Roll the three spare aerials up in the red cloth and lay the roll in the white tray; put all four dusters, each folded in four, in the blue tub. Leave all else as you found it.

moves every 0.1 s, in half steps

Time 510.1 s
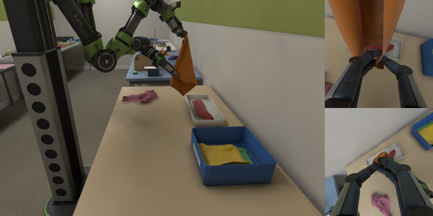C524 R522519528563577498466525409000t500493645i512506647m488504647e431544483 L513569521573566515520500402000t500507645i512498647m488498646e396553570

R517486480495490506500 L459478522498504509500
R518490479495490506500 L458476523499504512500m500520489
R517492478495488506500 L458474523499504512500
R516494475494488505500 L459472524499504512500
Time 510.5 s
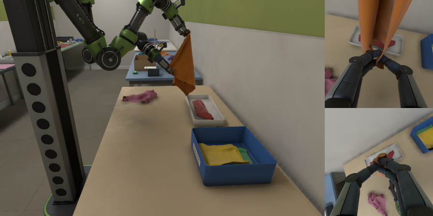C524 R525518525560580499471521407000t500493645i512506647m488504647e436541483 L507565524569571513518500402000t500507645i512498647m488498646e392553572

R515496474494488505500 L461472526499504512500
R514500471492488507500 L467472528499504512500
R513504470494486508500 L471472528498504513500
R514508465494486508500 L477476530499506514500
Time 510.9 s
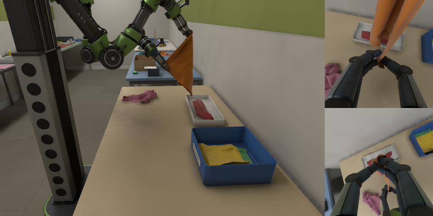C524 R528518521557582500477516404000t500493645i512506647m488504647e440540481 L501561529565575510515500401000t500506645i512498647m488498646e390553573

R510512463494486508500 L483478532499506514500
R508518459492486507500 L492480534499506514500
R507524455491486508500 L500482537498504513500
R505532451491486508500 L508484539498504513500
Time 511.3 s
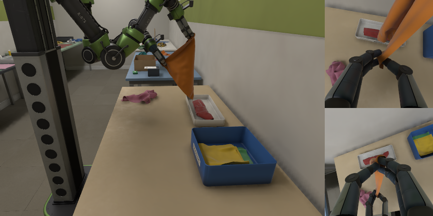C524 R530521515553585502484512402000t500493645i512506647m488504647e442539478 L500558534559580507512500401000t500506645i512498647m488498646e392553572

R501538446492486507500 L516486542500504513500
R496544442492486507500 L526484542500506513500
R491550443492488507500 L535482544500506513500
R487556445492488507500 L542480541499504512500
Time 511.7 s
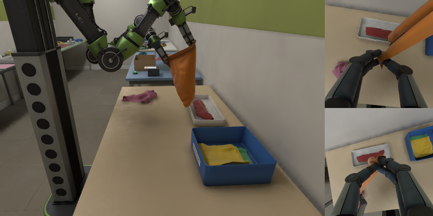C524 R530528506549587502492507401000t500493645i512506647m488504647e440541473 L504556541553585505509501400000t500506645i512498647m488498646e400552571

R484562448492488507500 L547478538499504512500
R478564456495488506500 L552476531499504512500
R476562462495490506500 L554476525499504512500
R477558470495490506500 L552478517498504509500
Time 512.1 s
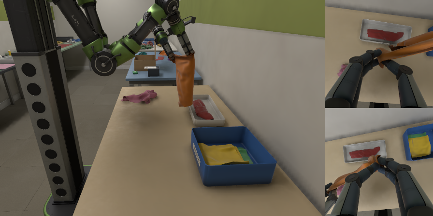C524 R527539498546589503498504400000t500493645i512506647m488504647e435544469 L512552546547588503506500400000t500506645i512498647m488498646e412550570

R480554477494490505500 L547480511498502509500
R480550483494492505500 L542482504500502507500
R484542488495494504500 L536484502500502507500
R488528493498496503500 L524490501
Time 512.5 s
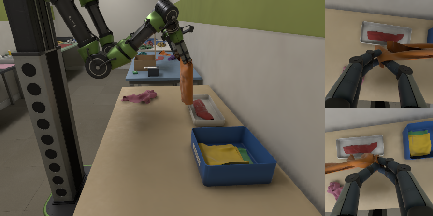C524 R524547495543590502503500400000t500493645i512506647m488504647e430546467 L519550548543590502505500400000t500506645i512498647m488498646e423547570

hold
hold
hold
hold
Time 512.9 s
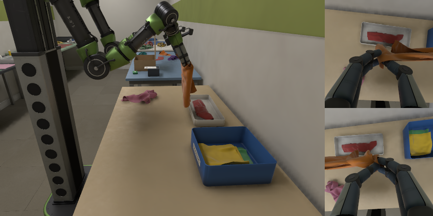C524 R523549495542591502504500400000t500493645i512506647m488504647e429547467 L521549548542591502505500400000t500506645i512498647m488498646e425546570

hold
hold
hold
L497498500
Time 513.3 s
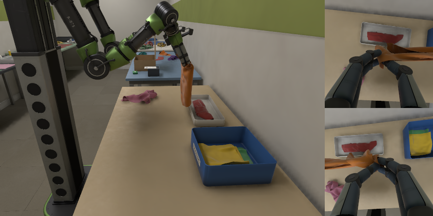C524 R523549495542591502504500400000t500493645i512506647m488504647e429547467 L521549548542591502505500400000t500506645i512498647m488498646e425546570

hold
hold
hold
hold
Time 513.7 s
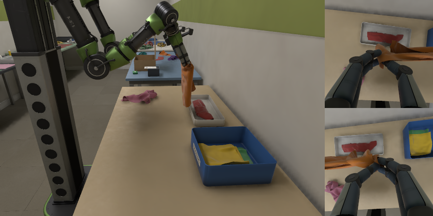C524 R523549495542591502504500400000t500493645i512506647m488504647e429547467 L521549548542591502505500400000t500506645i512498647m488498646e425546570

hold
hold
hold
hold
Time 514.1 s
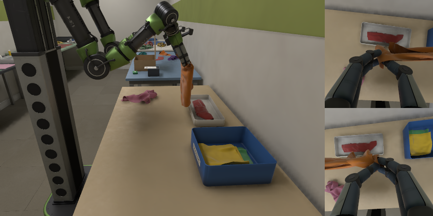C524 R523549495542591502504500400000t500493645i512506647m488504647e429547467 L521549548542591502505500400000t500506645i512498647m488498646e425546570

hold
hold
hold
hold
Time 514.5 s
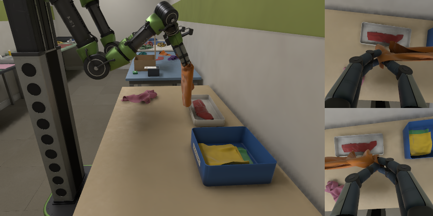C524 R523549495542591502504500400000t500493645i512506647m488504647e429547467 L521549548542591502505500400000t500506645i512498647m488498646e425546570

hold
hold
hold
hold
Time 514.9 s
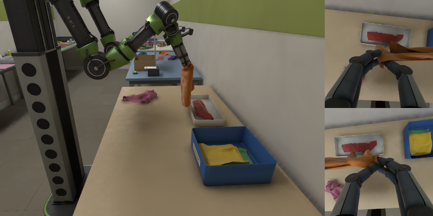C524 R523549495542591502504500400000t500493645i512506647m488504647e429547467 L521549548542591502505500400000t500506645i512498647m488498646e425546570

hold
hold
hold
hold
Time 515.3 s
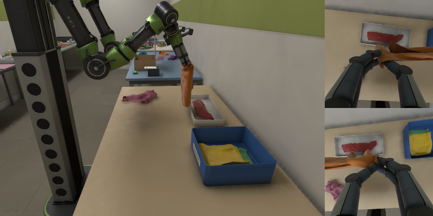C524 R523549495542591502504500400000t500493645i512506647m488504647e429547467 L521549548542591502505500400000t500506645i512498647m488498646e425546570

hold
hold
hold
hold
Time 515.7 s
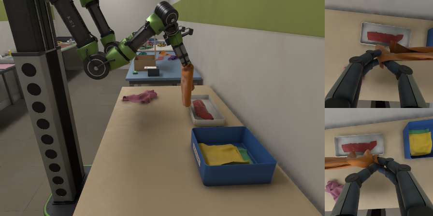C524 R523549495542591502504500400000t500493645i512506647m488504647e429547467 L521549548542591502505500400000t500506645i512498647m488498646e425546570

hold
hold
hold
hold
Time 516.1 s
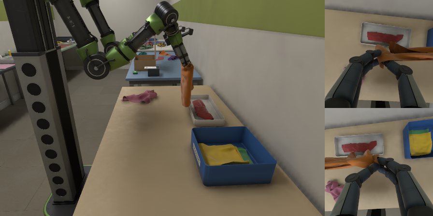C524 R523549495542591502504500400000t500493645i512506647m488504647e429547467 L521549548542591502505500400000t500506645i512498647m488498646e425546570

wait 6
R494506501500498497500 L496488499498500499500
R489512502499494494500 L493476500496500495500
R485520504502492491500 L491464498496500492500
R481526506502490491500 L490456497496500492500
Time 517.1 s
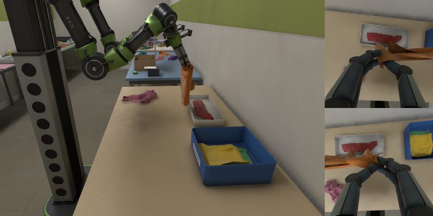C524 R522551495544590503507500400000t500493645i512506647m488504647e427548466 L521546548544590501505499400000t500506645i512498647m488498646e425547570

R480528510503488490500 L486450495494500491500
R479532514501488488500 L486446492494500491500
R477532518502486487500 L487446488493500490500
R474530521502486487500 L488446486494500488500
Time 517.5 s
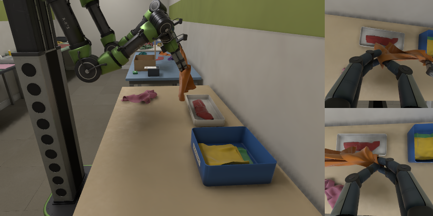C524 R519556497549587507513501401000t500493645i512506647m488504647e419550466 L519538546549587498504495400000t500506645i512498647m488498646e425546570

R472526524504486485500 L488446483492500487500
R472524527504486485500 L487448480492500487500
R472520527504486485500t500528483 L486454479491502488500
R472518527502484487500 L488458479493502490500
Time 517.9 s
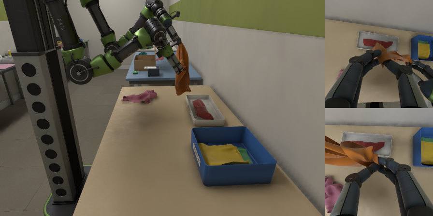C524 R515560501555582513522501402000t500494645i512506647m488504647e411551465 L517530543555584495504491400000t500506645i512498647m488498646e426546569

R474514525502486487500 L488462479493500490500
R474510525502486487500 L490466480494500488500
R475508524504488488500 L489470482494500488500
R478506523503488490500 L490472483494500491500
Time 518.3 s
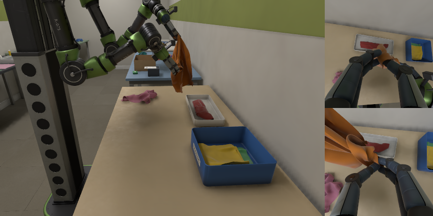C524 R512562506560578519529501404000t500494645i512506647m488504647e405552464 L516524540560580491503487401000t500506645i512498647m488497646e425546569

R480504520502490491500 L490476483494500491500m500520488
R483502520502490491500 L492480487496500492500
R488502513 L494488491
hold
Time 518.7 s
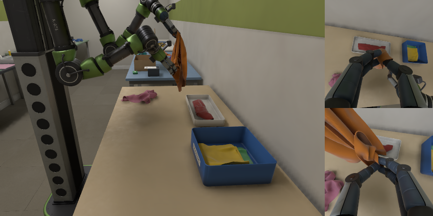C524 R509563509563575523535500406000t500494645i512506647m488504647e401553463 L515521537563577490502485401000t500506645i512498647m488497646e424547568

hold
hold
hold
hold
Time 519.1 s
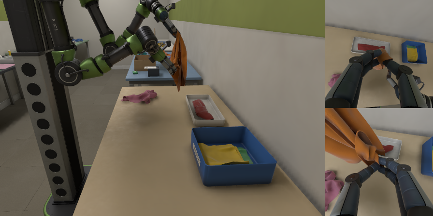C524 R509563509563574523535500406000t500494645i512506647m488504647e401553463 L515521537563577490502485401000t500506645i512498647m488497646e424547568

Rt500523486i500480489m500481489
Rt500505495i500497496m500499496
Rt500483500i500517499m500514499
Rt500477501i500521500m500521500
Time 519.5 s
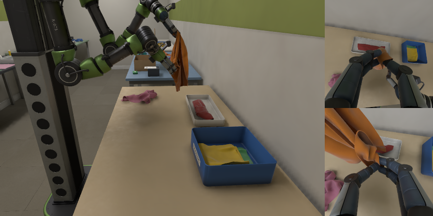C524 R509563509563574523535500406000t500492643i512508646m488506645e401553463 L515521537563577490502485401000t500506645i512498647m488497646e424547568

Rt500472502i500526501m500526501
Rt500485501i500515501m500518501
Rt500494500i500507500
Rm500503500
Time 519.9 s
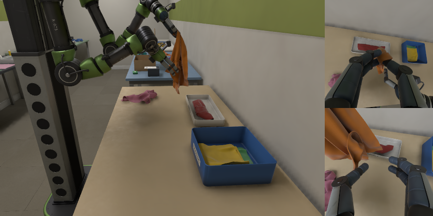C524 R509563509563574523535500406045t500468646i512531647m488530647e401553463 L515521537563577490502485401000t500506645i512498647m488497646e424547568

Rt500501500
hold
hold
hold
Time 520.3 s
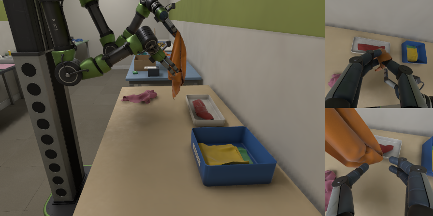C524 R509563509563574523535500406045t500468646i512531647m488530647e401553463 L515521537563577490502485401000t500506645i512498647m488497646e424547568

hold
hold
R491502496501498498500
R484504491502496497500
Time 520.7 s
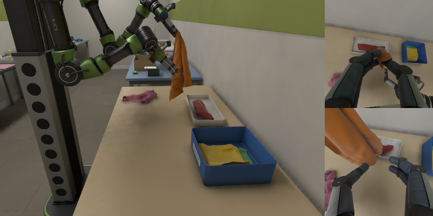C524 R509563509563574524535500406045t500468646i512531647m488530647e401553463 L515521537563577490502485401000t500506645i512498647m488497646e424547568

R476508485502494494500
R467512480502492494500
R458518473503488492500
R450522467504486491500
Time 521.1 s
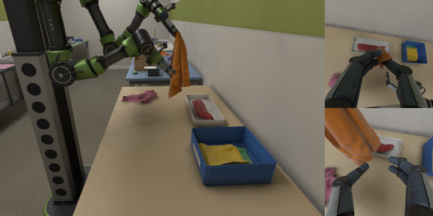C524 R504565506564572527539500408045t500468646i512531647m488530647e394553462 L515521537563577490502485401000t500506645i512498647m488497646e424547568

R447522467506484489500
R448522469506486489500
R453520472504488491500
R461516476504490491500
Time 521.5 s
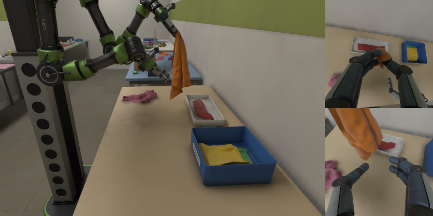C524 R496569501565567535547500412045t500468646i512531647m488530647e384552462 L515521537563577490502485401000t500506645i512498647m488497646e424547568

R469512482503492492500
R475510486502494494500
hold
hold
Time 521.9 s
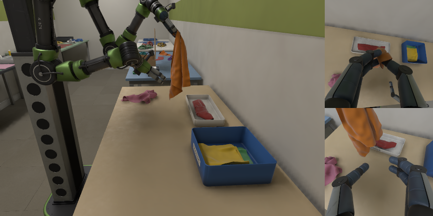C524 R492570499566564539550500414045t500468646i512531647m488530647e379551462 L515521537563577490502485401000t500506645i512498647m488497646e424547568

R497500498500498500500
hold
hold
hold
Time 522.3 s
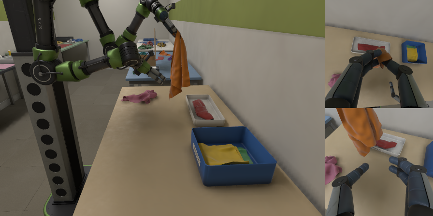C524 R492571498566564539551500414045t500468646i512531647m488530647e379551463 L515521537563577490502485401000t500506645i512498647m488497646e424547568

hold
hold
hold
hold
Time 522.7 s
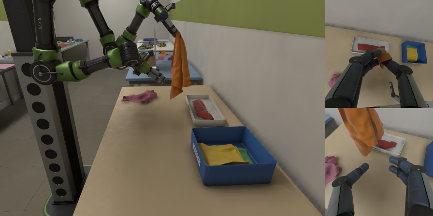C524 R492571498566564539551500414045t500468646i512531647m488530647e379551463 L515521537563577490502485401000t500506645i512498647m488497646e424547568

hold
hold
hold
hold
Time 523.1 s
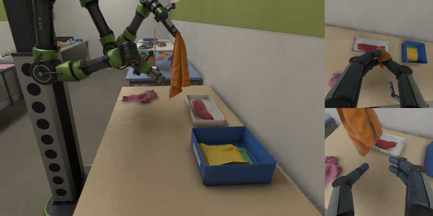C524 R492571498566564539551500414045t500468646i512531647m488530647e379551463 L515521537563577490502485401000t500506645i512498647m488497646e424547568

hold
hold
hold
hold
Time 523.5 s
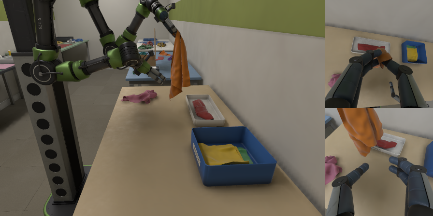C524 R492571498566564539551500414045t500468646i512531647m488530647e379551463 L515521537563577490502485401000t500506645i512498647m488497646e424547568

hold
hold
R498500506500502500500
R499502512500506500500
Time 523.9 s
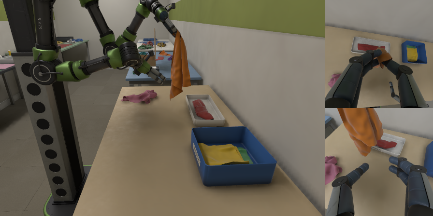C524 R492571499566564539550500414045t500468646i512531647m488530647e379551463 L515521537563577490502485401000t500506645i512498647m488497646e424547568

R503504520500510500500
R505506526500512500500
R508508536500516500500
R509508542500520500500
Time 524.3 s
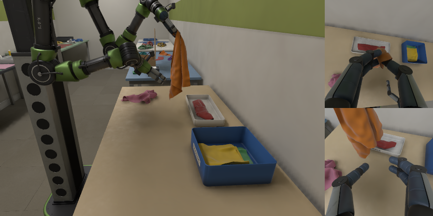C524 R493572503569564534544500410045t500468646i512531647m488530647e378551461 L515521537563577490502485401000t500506645i512498647m488497646e424547568

R511510548500522500500
R510512553500524500500
R510512553501524498500
R509510547501522498500
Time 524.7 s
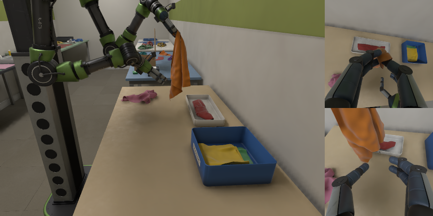C524 R495574511573565524531500405045t500468646i512531647m488530647e378551458 L515521537563577490502485401000t500506645i512498647m488497646e424547568

R507508540501518498500
R506506532500514500500
R505504526500510500500
R503502520500508500500
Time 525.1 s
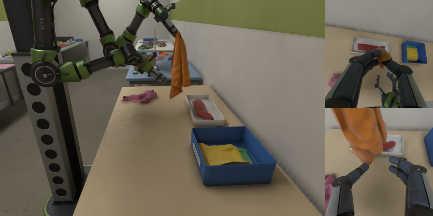C524 R497575516574564518523500403045t500468646i512531647m488530647e380551456 L515521537563577490502485401000t500506645i512498647m488497646e424547568

hold
R498500506
hold
hold
hold
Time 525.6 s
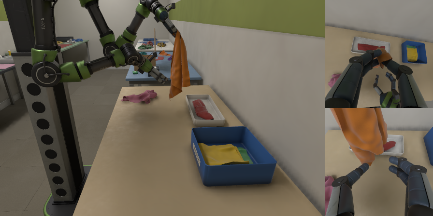C524 R497575518575564517522500402045t500468646i512531647m488530647e381551456 L515521537563577490502485401000t500506645i512498647m488497646e424547568

R498498489499502502500
R497496478499502504500
R494494461499504512500
R494490448498504516500
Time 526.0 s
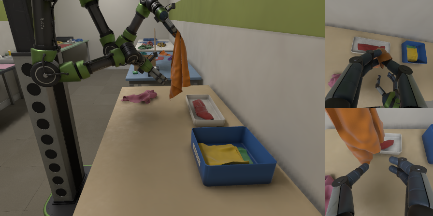C524 R497575513572567515520501402045t500468646i512531647m488530647e381551456 L515521537563577490502485401000t500506645i512498647m488497646e424547568

R494488428499506522500
R495486416498508526500
R505486414497508530500 L496498499
R517486418495510534500 L493498500
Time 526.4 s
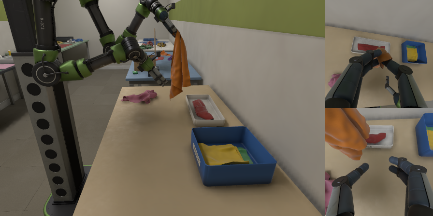C524 R497573500562577512517502401045t500468646i512531647m488530647e382552459 L515521537563577490502485401000t500506645i512498647m488497646e424547568

R531488428495510536500 L490498500
R543490437494510538500 L488500499
R551490446493508540500 L484500498
R553492453493508540500 L480500497
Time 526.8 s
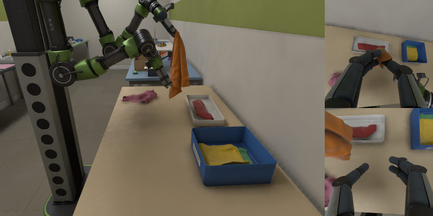C524 R503572490544589507511502401045t500468646i512531647m488530647e397553462 L513521537563577490502485401000t500506645i512498647m488497646e423547568

R561494466496508539500 L476498499
R566498482496508539500 L474498498
R572500497496508539500 L474496498
R578502509496508539500 L474498498
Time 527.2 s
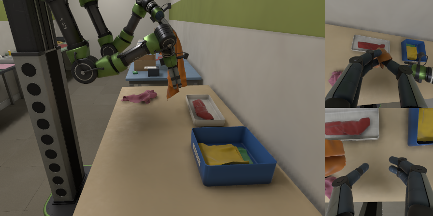C524 R514573487523597503506502400045t500468646i512531647m488530647e418550463 L509521536563577490502485401000t500506645i512498647m488497646e421548568

R581504516496506539500 L473498500
R581504519496506539500 L473498500
R576504525497506538500 L474498498
R572506537497506538500 L477498498
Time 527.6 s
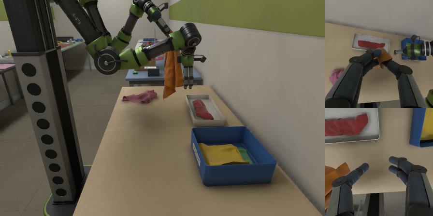C524 R527574490501600501502501400045t500468646i512531647m488530647e441541465 L506520536563577490502485401000t500506645i512498647m488497646e418549568

R560508560497504538500 L478500499
R549510582496502535500 L481498498
R531512591497500530500 L486498499
R517512590499500524500 L490498500
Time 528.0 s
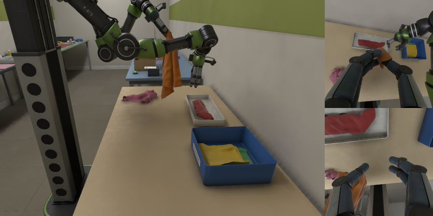C524 R535576503481598499501499400045t500468646i512531647m488530647e459528471 L503520536563577490502485401000t500506645i512498647m488497646e416549568

R501510578500500520500 L492498501
R492508564500500513500
R488506549
R488504536500500503500
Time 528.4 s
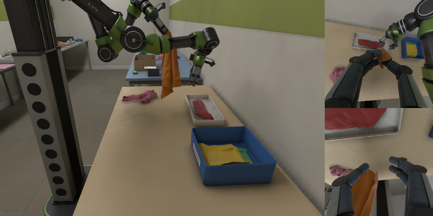C524 R534578513473596498501499400045t500468646i512531647m488530647e465521477 L503520536563577490502485401000t500506645i512498647m488497646e416549568

R492502521
R494500511
hold
hold
hold
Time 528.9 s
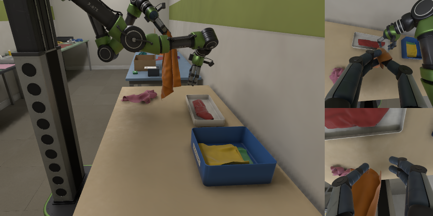C524 R534578515473596499501499400045t500468646i512531647m488530647e464521478 L503520536563577490502485401000t500506645i512498647m488497646e416549568

hold
hold
hold
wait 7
R493498500
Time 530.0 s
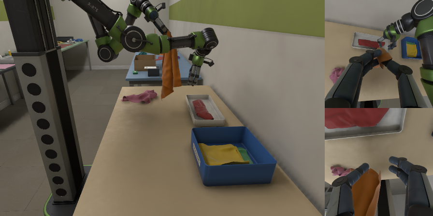C524 R534578515473596499501499400045t500468646i512531647m488530647e464521478 L503520536563577490502485401000t500506645i512498647m488497646e416549568

R488498499
R480498500
R473498500
R466498499
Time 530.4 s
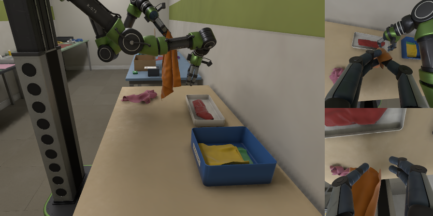C524 R531578515473596499501499400045t500468646i512531647m488530647e462524478 L503520536563577490502485401000t500506645i512498647m488497646e416549568

R460498500
R456500499
R453500499
R454500498
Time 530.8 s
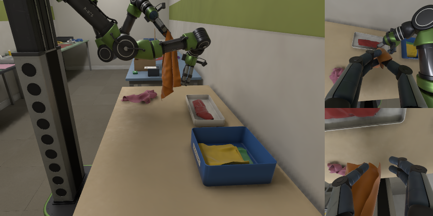C524 R524578515473596499501499400045t500468646i512531647m488530647e456530477 L503520536563577490502485401000t500506645i512498647m488497646e416549568

R456498499
R463498500
R470498500
R476500499
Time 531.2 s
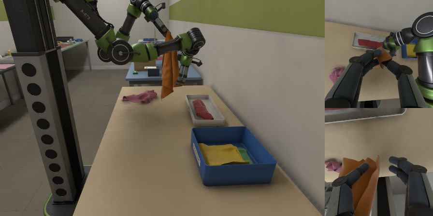C524 R518578515473596499501499400045t500468646i512531647m488530647e451534477 L503520536563577490502485401000t500506645i512498647m488497646e416549568

R482500501
R487500500
hold
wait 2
Rt500505500i500495500m500495500
